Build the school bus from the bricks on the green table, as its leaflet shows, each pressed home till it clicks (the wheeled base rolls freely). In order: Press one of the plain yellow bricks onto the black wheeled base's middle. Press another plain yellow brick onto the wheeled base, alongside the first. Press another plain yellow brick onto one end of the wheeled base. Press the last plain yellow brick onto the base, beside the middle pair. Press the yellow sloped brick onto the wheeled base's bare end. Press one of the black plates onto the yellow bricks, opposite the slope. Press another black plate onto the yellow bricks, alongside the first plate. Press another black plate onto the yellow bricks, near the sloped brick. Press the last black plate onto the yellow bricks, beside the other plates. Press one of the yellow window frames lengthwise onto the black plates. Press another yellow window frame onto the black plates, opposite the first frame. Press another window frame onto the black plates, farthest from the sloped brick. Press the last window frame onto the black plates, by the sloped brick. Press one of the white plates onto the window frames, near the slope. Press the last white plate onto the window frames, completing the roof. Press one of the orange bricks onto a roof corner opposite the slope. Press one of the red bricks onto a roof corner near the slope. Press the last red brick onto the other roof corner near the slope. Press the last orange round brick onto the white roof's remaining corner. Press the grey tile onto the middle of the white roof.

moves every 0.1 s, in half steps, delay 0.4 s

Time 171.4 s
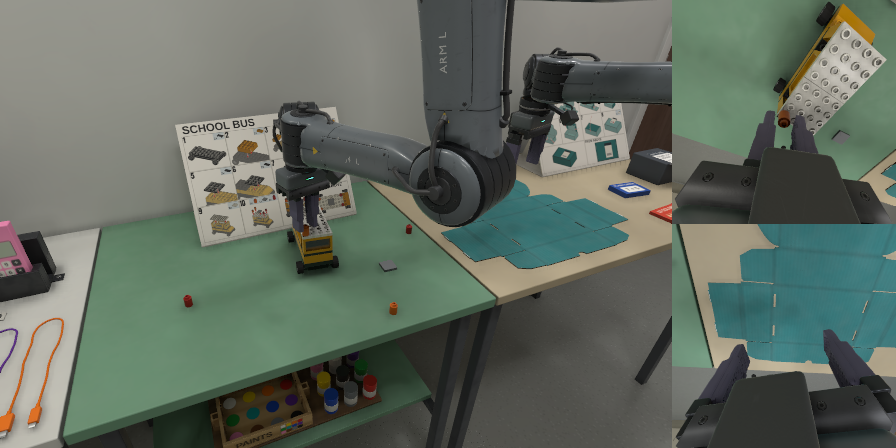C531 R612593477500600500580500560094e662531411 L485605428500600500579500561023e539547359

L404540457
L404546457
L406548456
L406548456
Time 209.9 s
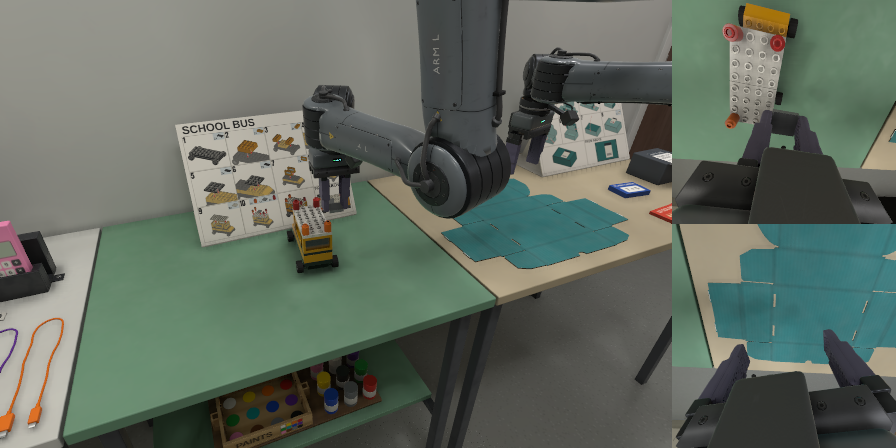C531 R612593477500600500580500560094e662531411 L497602442501600500596499528031e538547366

hold
hold
L501512504
L501522504
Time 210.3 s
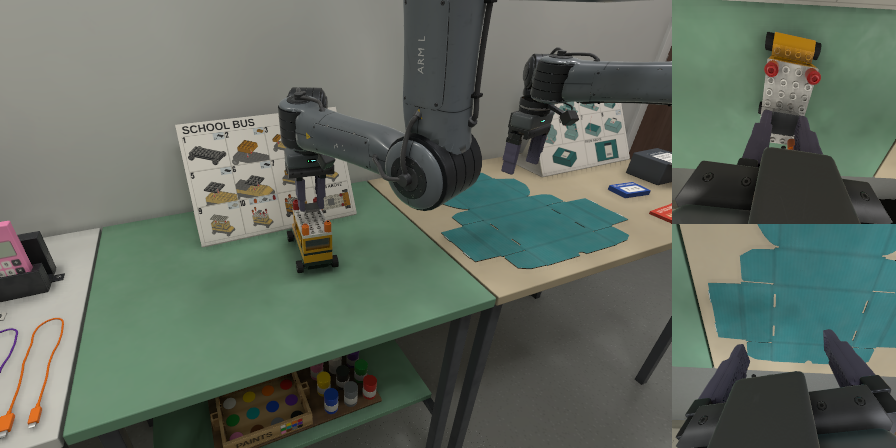C531 R611593477500600500580500560094e662531411 L487604444500600500596500527031e532548371

L501520502
L500512500
L500510500
L500508500
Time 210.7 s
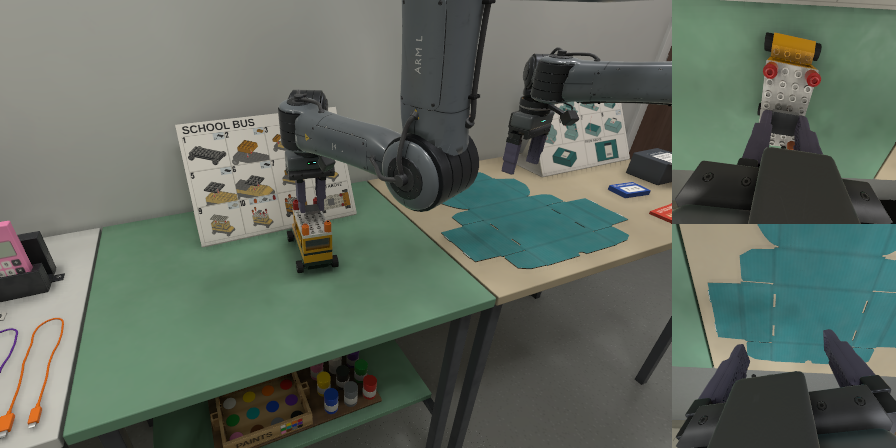C531 R612593477500600500580500560094e662531411 L487605444500600500596500527031e531548371

L500506500
L500506500
hold
L500502500
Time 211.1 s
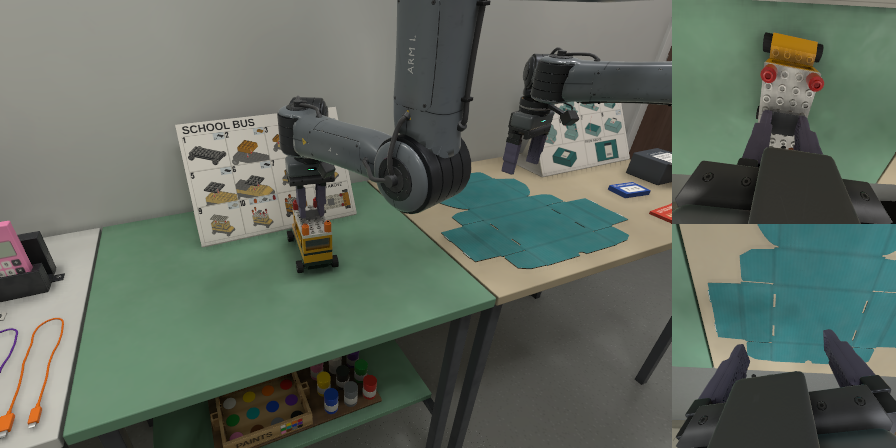C531 R612593477500600500580500560094e662531411 L487608444500600500596500527031e528548369

L500502500
L500504500
hold
hold
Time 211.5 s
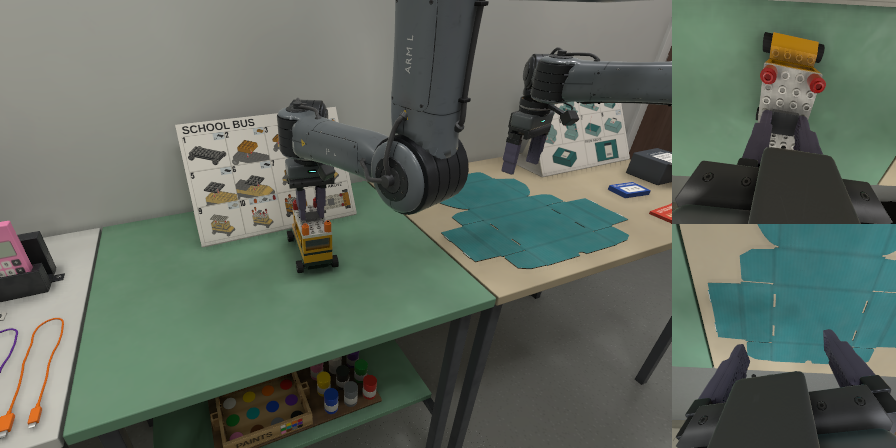C531 R612593477500600500580500560094e662531411 L487609445500600500596500527031e527548369

hold
L501500498
L499498498
hold
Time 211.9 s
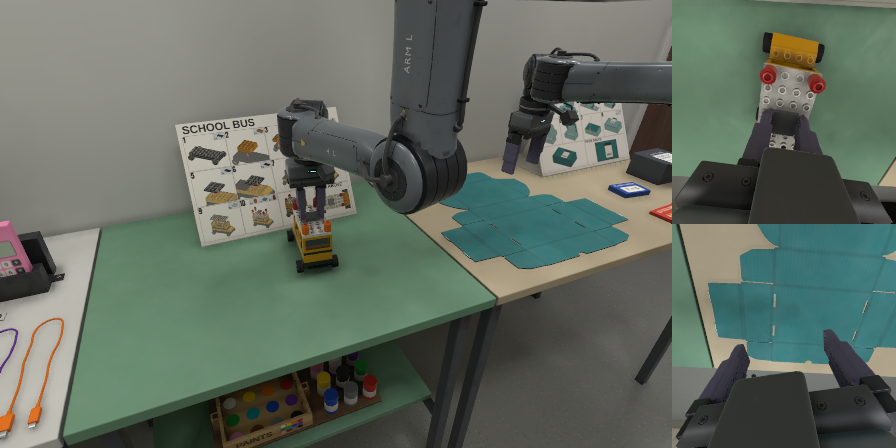C531 R612593477500600500580500560094e662531411 L487609445500600500596500527031e527548369

hold
L500502500
L500504500
hold
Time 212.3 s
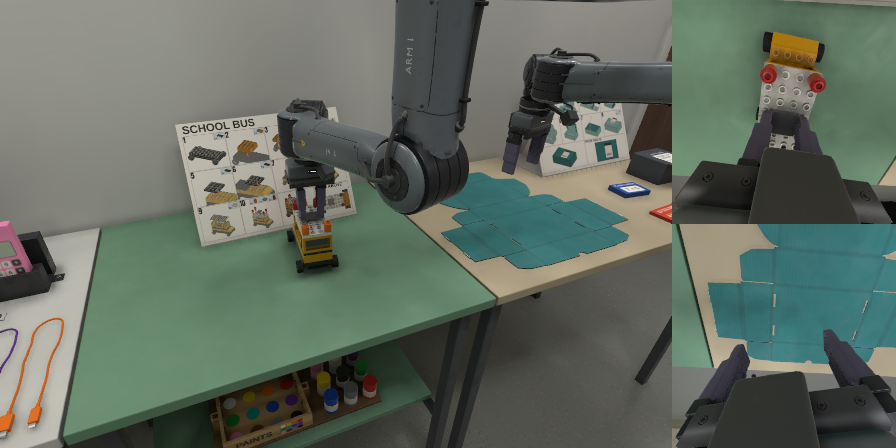C531 R612593477500600500580500560094e662531411 L487609444500600500596500527031e527548369

hold
hold
L500504500
L500506500
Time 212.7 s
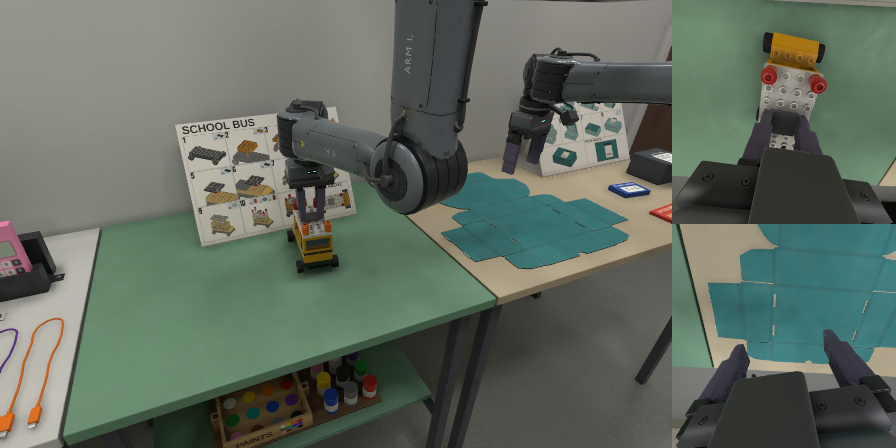C531 R612593477500600500580500560094e662531411 L487610445500600500596500527031e527548369

L501506498
L501508498
hold
hold
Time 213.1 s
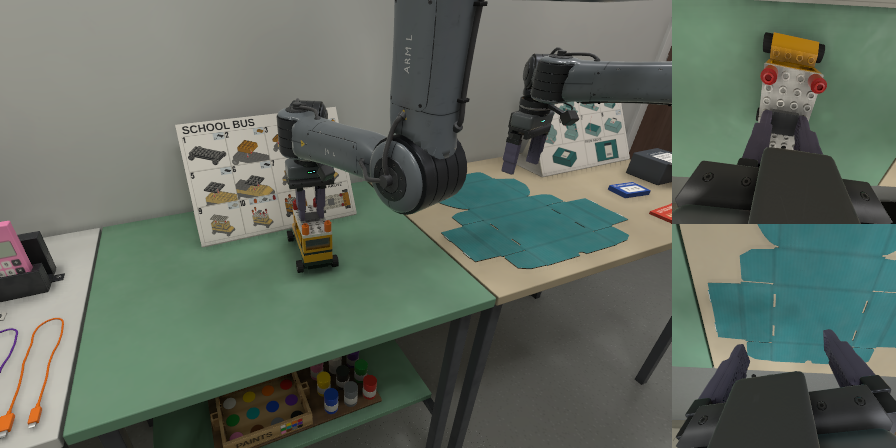C531 R612593477500600500580500560094e662531411 L487610445500600500596500527031e527548369

L501504496
L501500496
hold
hold
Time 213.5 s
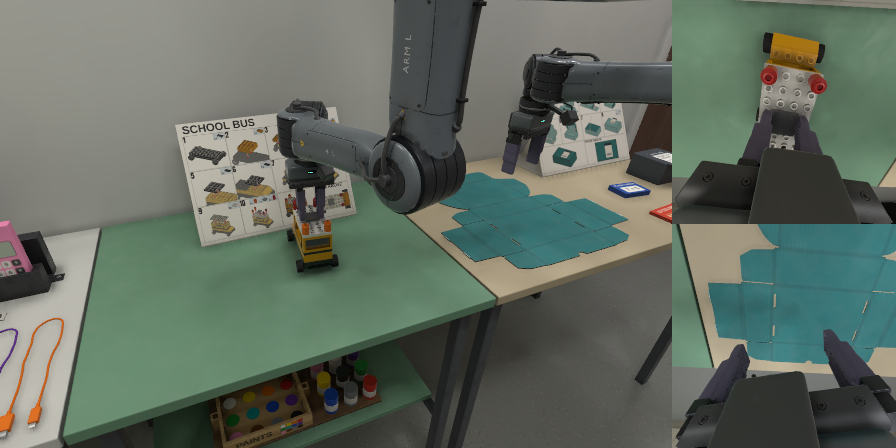C531 R611593477500600500580500560094e662531411 L487610445500600501596500527031e527548369

hold
L500500500498500501510
L500500500498500501505
hold
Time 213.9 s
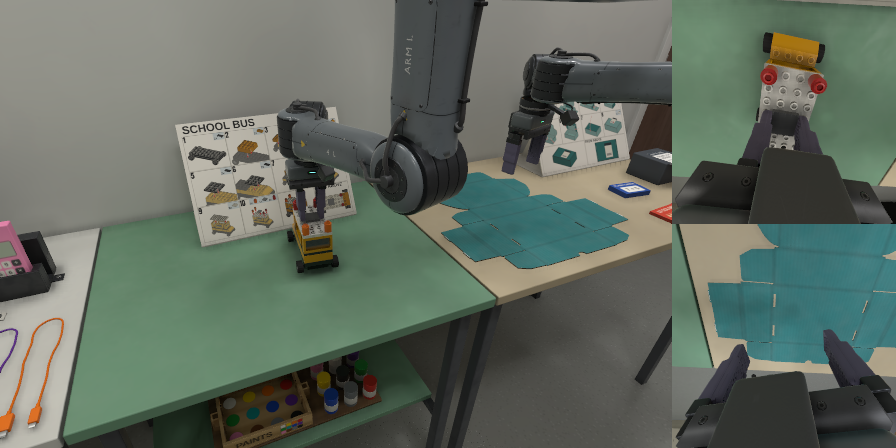C531 R612593477500600500580500560094e662531411 L487610444500600500596500527031e527549368

hold
hold
hold
hold
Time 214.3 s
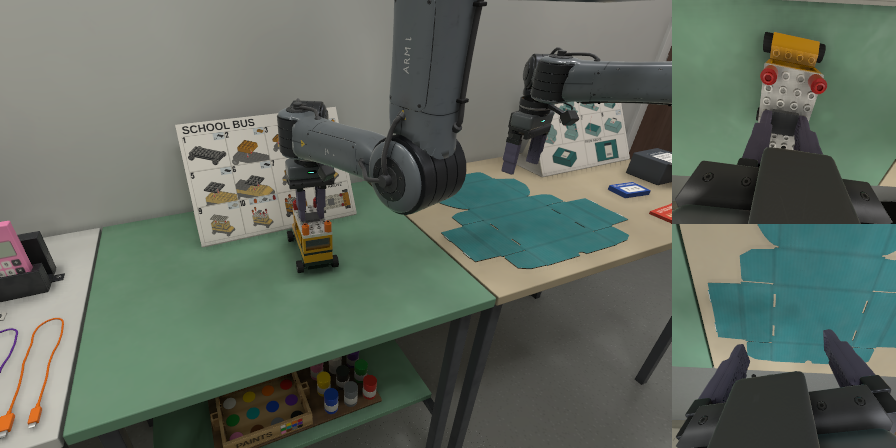C531 R612593477500600500580500560094e662531411 L487610444500600500596500527031e527548368

hold
L500494500
L500490500500500500478
hold
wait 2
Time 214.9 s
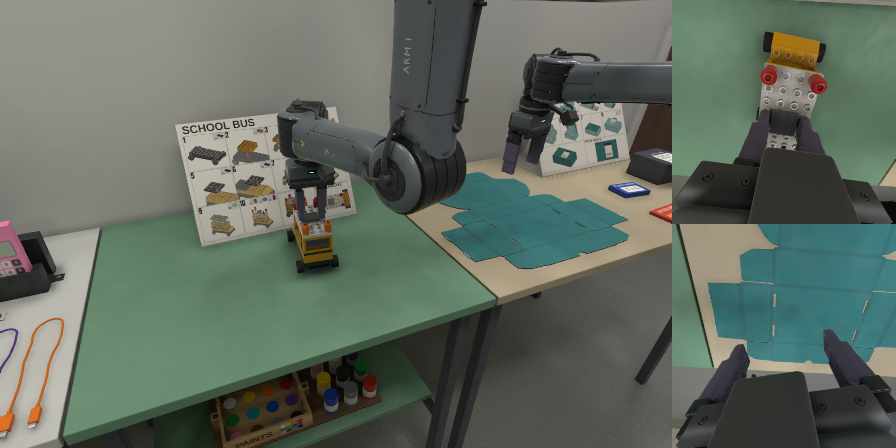C531 R612593477500600500580500560094e662531411 L487610444500600499596500527036e527548369

hold
hold
hold
hold
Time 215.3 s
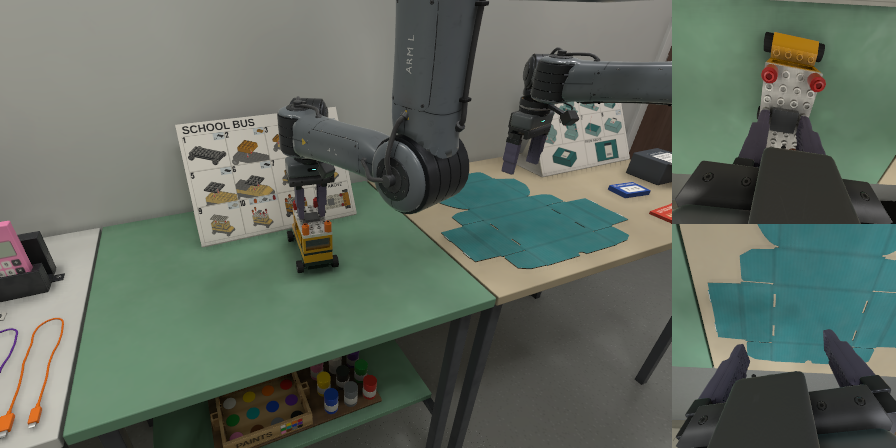C531 R612593477500600500580500560094e662531411 L487609444500600500596500527030e528548369

L500506500
L500512500
L500514500
L501518498
hold
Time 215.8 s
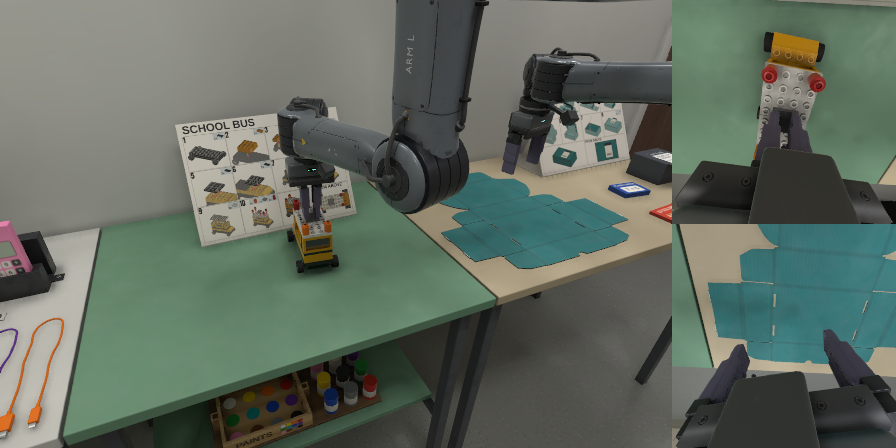C531 R612593477500600500580500560094e662531411 L487609444500600500596500527014e528548369

hold
L502508493
L502502493
hold
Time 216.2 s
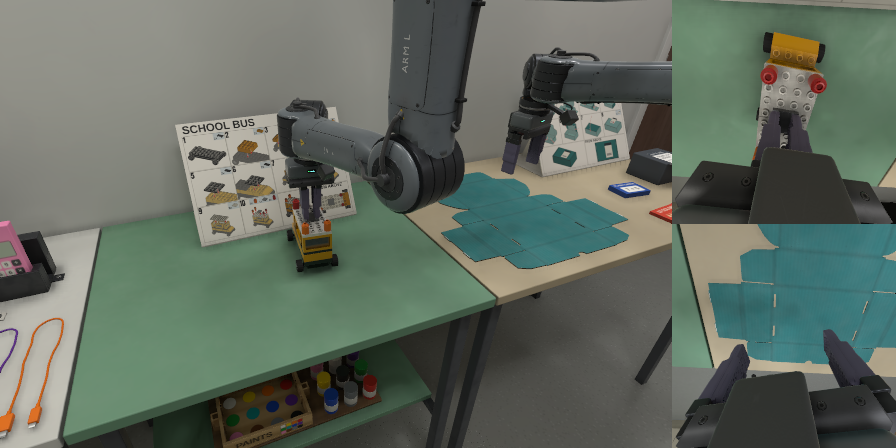C531 R611593477500600500580500560094e662531411 L487610445500600500596500527014e526548369

hold
hold
hold
hold
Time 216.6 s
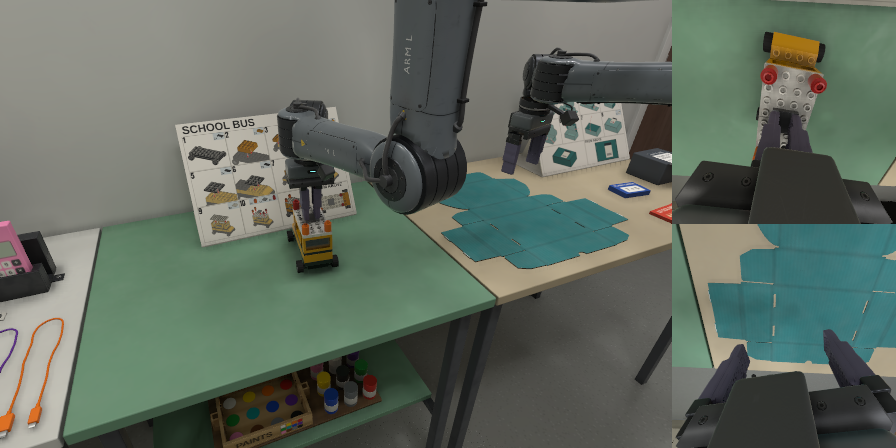C531 R612593477500600500580500560094e662531411 L487610445500600500596500527014e527549369

hold
Le504500491
hold
Le505498486
L500502500
